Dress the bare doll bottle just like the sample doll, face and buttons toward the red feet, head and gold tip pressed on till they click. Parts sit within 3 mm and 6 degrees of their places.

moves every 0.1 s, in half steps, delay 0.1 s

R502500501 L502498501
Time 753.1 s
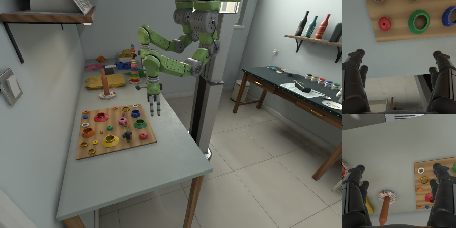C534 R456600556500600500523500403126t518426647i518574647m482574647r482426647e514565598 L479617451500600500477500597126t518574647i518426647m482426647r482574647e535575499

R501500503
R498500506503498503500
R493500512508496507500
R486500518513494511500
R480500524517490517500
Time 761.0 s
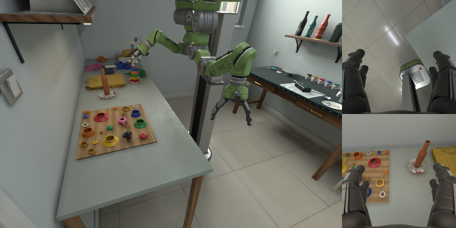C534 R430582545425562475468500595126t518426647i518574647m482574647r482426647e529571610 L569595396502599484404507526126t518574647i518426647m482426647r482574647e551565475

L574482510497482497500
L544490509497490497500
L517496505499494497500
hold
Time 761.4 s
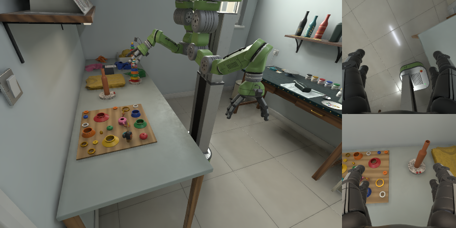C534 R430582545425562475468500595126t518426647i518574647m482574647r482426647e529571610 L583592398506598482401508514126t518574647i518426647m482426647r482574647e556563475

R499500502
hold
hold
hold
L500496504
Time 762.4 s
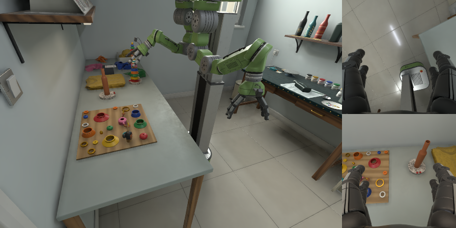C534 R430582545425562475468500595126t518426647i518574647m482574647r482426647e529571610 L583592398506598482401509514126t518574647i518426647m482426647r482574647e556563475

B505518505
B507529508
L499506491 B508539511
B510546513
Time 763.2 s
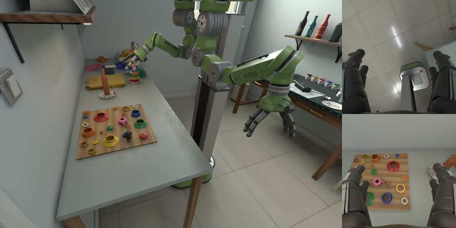C534 R432582505427562471463500593126t518426647i518574647m482574647r482426647e527571580 L594592368508598483401509507126t518574647i518426647m482426647r482574647e562563447

B512552515
B511548513
B509541511
B507533509
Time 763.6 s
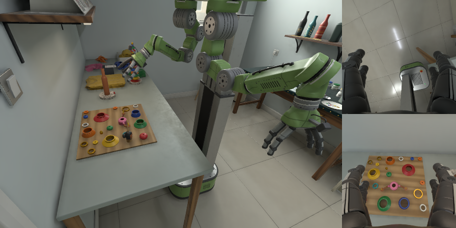C534 R435582478428562468459500591126t518426647i518574647m482574647r482426647e526571556 L603592348508598483400509503126t518574647i518426647m482426647r482574647e567563424

B505523507
B503513504
hold
hold
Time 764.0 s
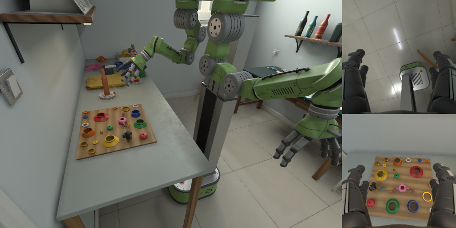C534 R436582467429562467457500590126t518426647i518574647m482574647r482426647e527571545 L607592340508598484400509502126t518574647i518426647m482426647r482574647e570563414

hold
hold
hold
hold
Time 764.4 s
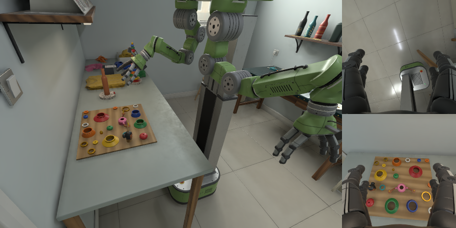C534 R436582469429562466457500590126t518426647i518574647m482574647r482426647e527571545 L606591341509598483400509501126t518574647i518426647m482426647r482574647e570563414

hold
hold
hold
hold
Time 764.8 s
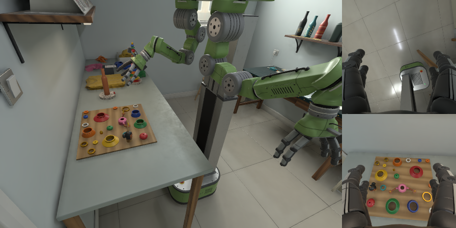C534 R436582468429562466457500590126t518426647i518574647m482574647r482426647e527571544 L606592340509598483400509502126t518574647i518426647m482426647r482574647e570563414

hold
R500506500e498506499 L500506500e501506498
R500516500e500518500 L500518500e501518498
R500530500e500532500 L499530502e500530500
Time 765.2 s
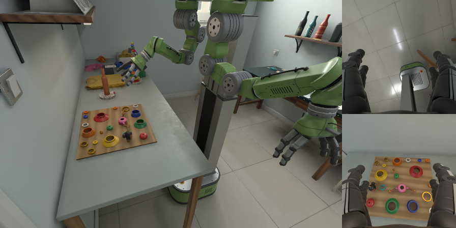C534 R436583468429562466457500590126t518426647i518574647m482574647r482426647e527572544 L606593341508598483400509502126t518574647i518426647m482426647r482574647e570563414

R499540502e500540500 L499538502e500540500
R500550504e502544501 L501548503e499548502
R500556504e503548504 L501554503e499552502
R501552503e502548501 L501552503e499550502
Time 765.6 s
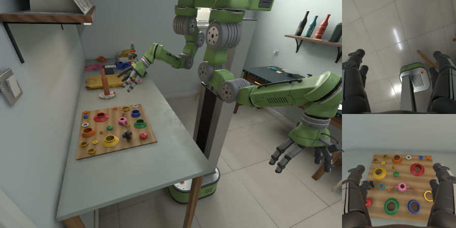C534 R436591468429562466457500590126t518426647i518574647m482574647r482426647e527579545 L606601340509598483400509502126t518574647i518426647m482426647r482574647e570571414

R499546502e500546500 L499544502e500546500
R499542502e500544500 L499540502e500544500
R499542502e500544500 L499540502e500544500
R501542503e500544500 L499540502e500544500
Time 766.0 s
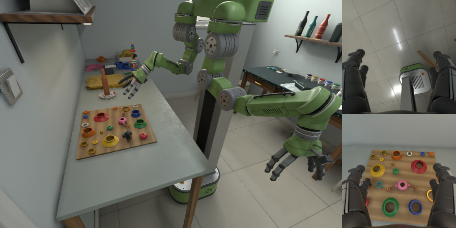C534 R436603468429562466457500590126t518426647i518574647m482574647r482426647e527589545 L606613340509598483400509502126t518574647i518426647m482426647r482574647e570581414

R501544503e500544500 L501542503e500544500
R501542503e500544500 L501542503e500544500
R499542502e498544499 L501542503e500544500
R499542502e500544500 L499542502e500544500
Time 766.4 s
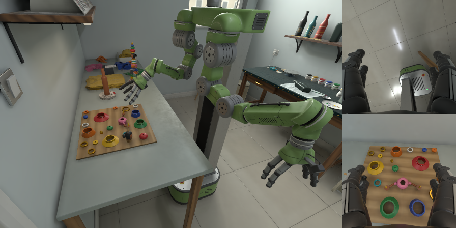C534 R436611468429562466457500590126t518426647i518574647m482574647r482426647e527599545 L606621340509598483400509502126t518574647i518426647m482426647r482574647e570591414

R499546502e500544500 L499544502e499544502
R501542503e500544500 L499540502e500542500
R501534503e498542499 L498532504e501538498
R498522504e497534496 L501522503e501530498
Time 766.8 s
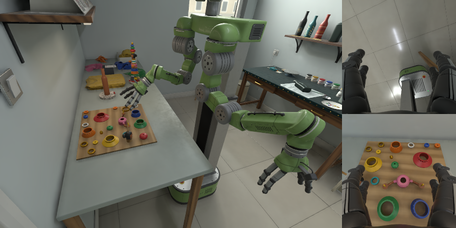C534 R436621468429562466457500590126t518426647i518574647m482574647r482426647e527608545 L606631340509598483400509502126t518574647i518426647m482426647r482574647e570600414

R498510504
L501500503
hold
hold
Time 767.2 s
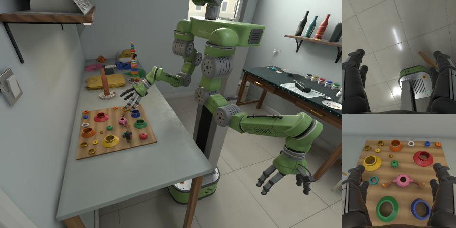C534 R436623468429562466457500590126t518426647i518574647m482574647r482426647e527612544 L606633341509598483400509502126t518574647i518426647m482426647r482574647e570604414

hold
R485506503500504500500t500505500i500495500m500495500r500505500e494510490
R466512509499508502500t500511500i500489500m500489500r500510500e486520481 Le501500498
R439522515499516502500t500512500i500488500m500488500r500512500
R417526518499520502500t500510500i500489500m500489500r500511500
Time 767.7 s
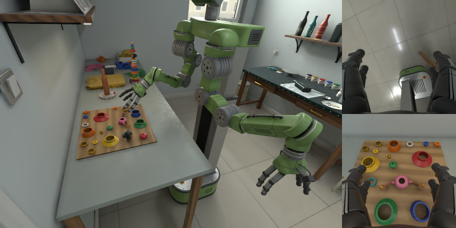C534 R434624468428562468459500591126t518429647i518571647m482571647r482429647e525614542 L607633341509598483400509502126t518574647i518426647m482426647r482574647e570604414

R403530522498524504500t500507500i500489500m500489500r500511500
R398534524500526504500t500505500i500489500m500489500r500511500
R396534523500528504500t500505500i500489500m500489500r500511500
R396534523500526504500t500506500i500489500m500489500r500511500
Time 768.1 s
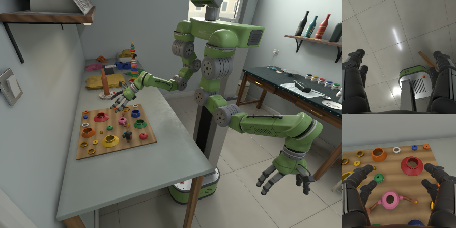C534 R413631473422560480475500597096t518443647i518555647m482555647r482445647e517617534 L606633341508598483400509502126t518574647i518426647m482426647r482574647e570604414

R401532523500526504500t500507500i500490500m500490500r500510500
R409530521498524504500t500508500i500496500m500496500r500504500
R431522517498518504500t500509500i500496500m500496500r500504500
R455514512499512502500t500502500i500499500m500499500r500501500
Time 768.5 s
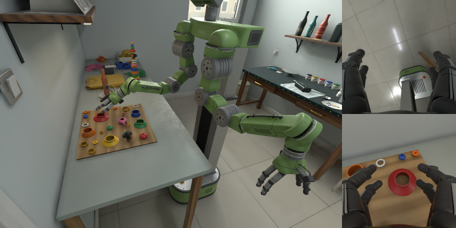C534 R394637477419559494492500600079t518449647i518544647m482544647r482456647e504617525 L606633341509598483400509502126t518574647i518426647m482426647r482574647e570604414

R479506509t500500499i500492499m500492499r500508499
R495502504499502502500t500499500i500499500m500499500r500501500
Rt500504500
Rt500503500i500499500m500499500r500501500
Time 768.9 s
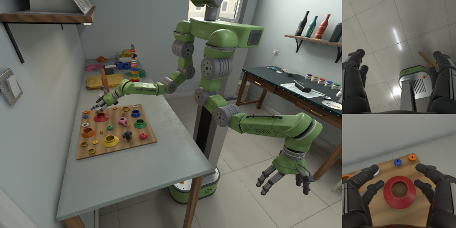C534 R385640479418558499499500600070t518453646i518539646m482539646r482461646e499617523 L606633341509598483400509502126t518574647i518426647m482426647r482574647e570604414

Rt500502500i500501500m500501500r500499500
R502510501t500501500i500499500m500499500r500502500
R502522501t500502500i500502500m500502500r500499500
R502534501502500501500r500499500
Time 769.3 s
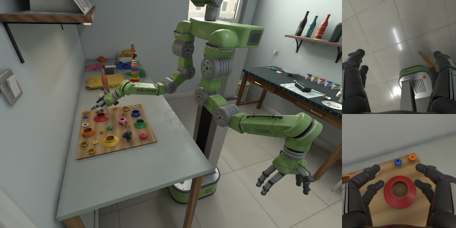C534 R386640479418557499499500600068t518456647i518540647m482540647r482460647e499617523 L606633341509598483400509502126t518574647i518426647m482426647r482574647e570604414

R502540501
R502536501
R502526501t500503500i500497500m500497500r500503500
R501518503t500508500i500491500m500491500r500509500
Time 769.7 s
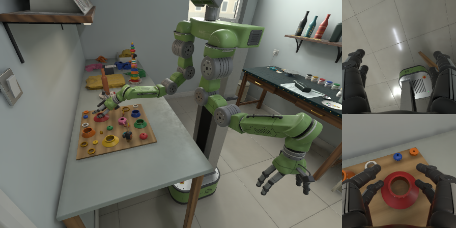C534 R386648479418557500499499600067t518458647i518541647m482541647r482459647e500619523 L606633341509598483400509502126t518574647i518426647m482426647r482574647e570604414

R501514503t500512500i500488500m500488500r500512500
R501508503t500512500i500488500m500488500r500511500
Rt500501499i500497499m500497499r500503499
Rt500501499i500495498m500492498r500507498
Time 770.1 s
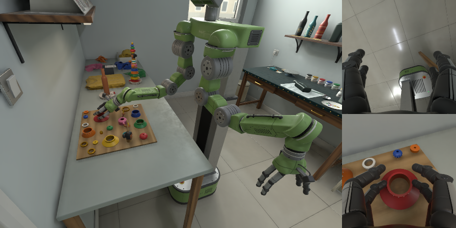C534 R386651479418557500499499600046t518469647i518531647m482534647r482467647e500620523 L606633341509598483400509502126t518574647i518426647m482426647r482574647e570604414

Rt500502499i500494498m500489498r500510498
R501500503m500489498r500510498
R501498503
R501488503i500499500
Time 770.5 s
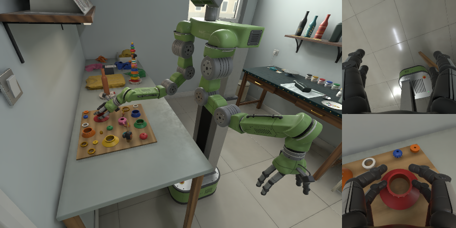C534 R386651479418557500499499600038t518471646i518525645m482534646r482467646e500620523 L606633341509598483400509502126t518574647i518426647m482426647r482574647e570604414

R501478503
R502466501
R502464501
R501474503
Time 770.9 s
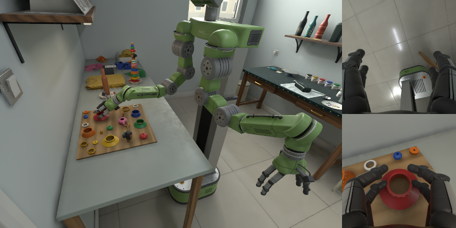C534 R386648479418557500499500600036t518472646i518524645m482534646r482467646e500619523 L606633341509598483400509502126t518574647i518426647m482426647r482574647e570604414

R501490503
hold
hold
hold
hold
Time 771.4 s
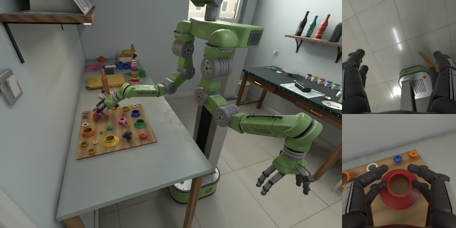C534 R386644479418557500499499600036t518472646i518524645m482534646r482467646e500619523 L606633341509598483400509502126t518574647i518426647m482426647r482574647e570604414

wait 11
R498488512
R495474527500498500500
R487456545
R483440559
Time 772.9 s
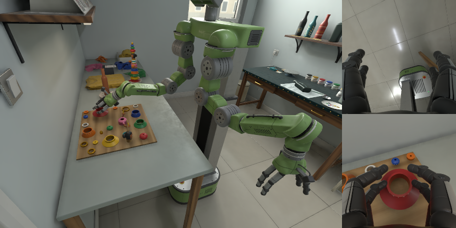C534 R385641482418557499498499600036t518472646i518524645m482534646r482467646e500618524 L606633340509598483400509502126t518574647i518426647m482426647r482574647e570604414

R480430569500498500500
R478426574500498500500
R477424576500498500500
R477424576500498500500
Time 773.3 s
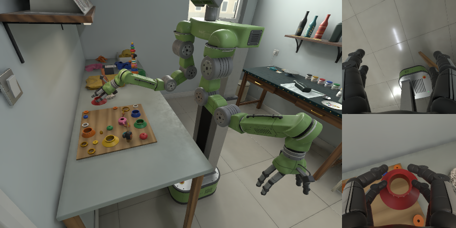C534 R381629494418557498497499600036t518472646i518524645m482534646r482467646e499615527 L606633341509598483400509502126t518574647i518426647m482426647r482574647e570604414

R478422577
R478422577500498500500
R480426578
R483428582
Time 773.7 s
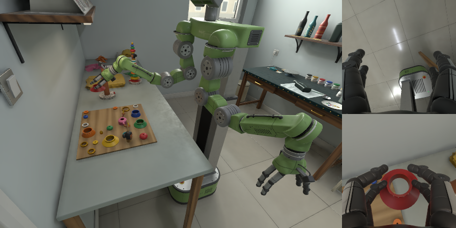C534 R375611512418557496495499600036t518472646i518524645m482534646r482467646e495610530 L606633341509598483400509502126t518574647i518426647m482426647r482574647e570604414

R486430584500502500500
R491430587
R497436589500504500500
R498442590498506499500
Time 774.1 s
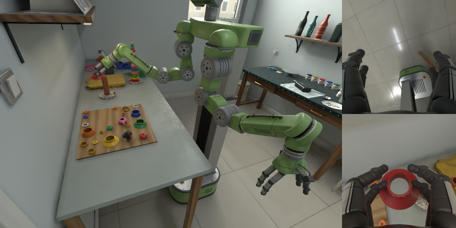C534 R372596530418557497496500600036t518472646i518524645m482534646r482467646e489603535 L606633341509598483400509502126t518574647i518426647m482426647r482574647e570604414

R497454597498506499500
R495468600500504500500
R492490598
R489506592
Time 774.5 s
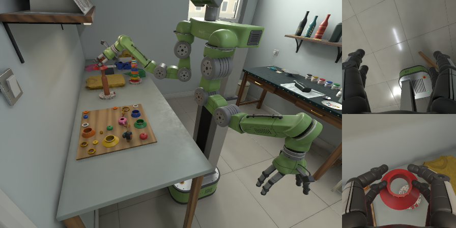C534 R372588547418558499499500600036t518472646i518524645m482534646r482467646e485598541 L606633341509598483400509502126t518574647i518426647m482426647r482574647e570604414

R491516570
R494516545
R497508521
hold
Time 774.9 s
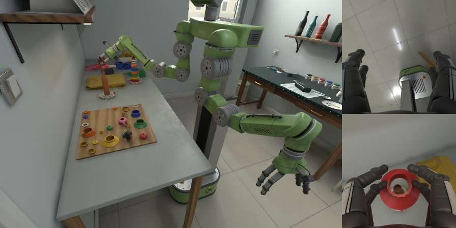C534 R369591563418558499499500600036t518472646i518524645m482534646r482467646e483597547 L606633341509598483400509502126t518574647i518426647m482426647r482574647e570604414

hold
hold
hold
hold
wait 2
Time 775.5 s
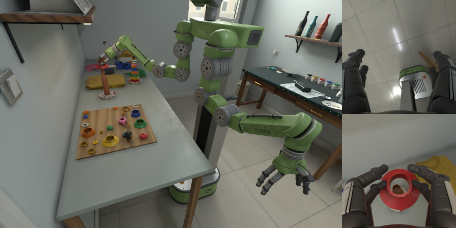C534 R369591563418557499499500600036t518472646i518524645m482534646r482467646e483597547 L606633341509598483400509502126t518574647i518426647m482426647r482574647e570604414

R504512493
R505526487
R504548489
R502560496
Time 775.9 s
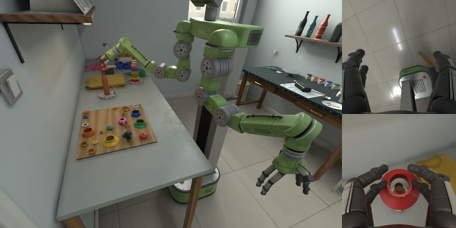C534 R369595561418557499499500600036t518472646i518524645m482534646r482467646e484599546 L606633341509598483400509502126t518574647i518426647m482426647r482574647e570604414

R502562501
R503550504
R503540504
R504532502
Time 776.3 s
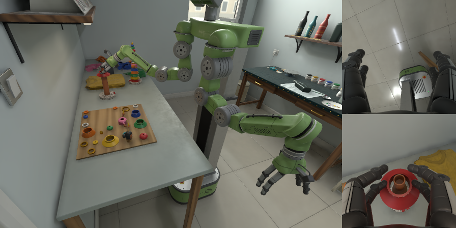C534 R369607561418558499499500600036t518472646i518524645m482534646r482467646e488605545 L606633341509598483400509502126t518574647i518426647m482426647r482574647e570604414

R502526501
R502528501
R502534501
R502544501
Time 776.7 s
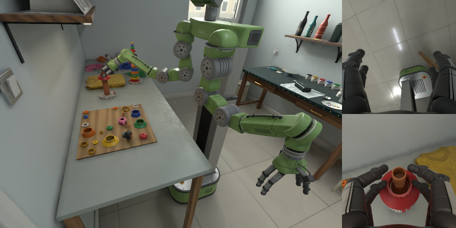C534 R369613561418557499499500600036t518472646i518524645m482534646r482467646e489607545 L606633341509598483400509502126t518574647i518426647m482426647r482574647e570604414

R502554501
R502564501
R502568501
R501568503
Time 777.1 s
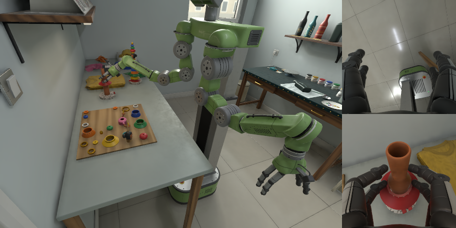C534 R369624561418558499499500600036t518472646i518524645m482534646r482467646e492611544 L606633341509598483400509502126t518574647i518426647m482426647r482574647e570604414

R504570502
R504568502
R502562501
R502554501m500490498
